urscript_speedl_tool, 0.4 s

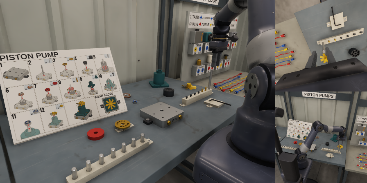R 417 180 928, 0 100 0, -75 1 -66, 32. Base. Camera 352, 0 34 94, 100 -1 0

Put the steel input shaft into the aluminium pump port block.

speedl(in_tool([-0.016, 0.012, 0.030, -0.02, -0.03, 0.00]), a=5)
rq_move(180)
set_base([0.000, 0.000, 0.000])
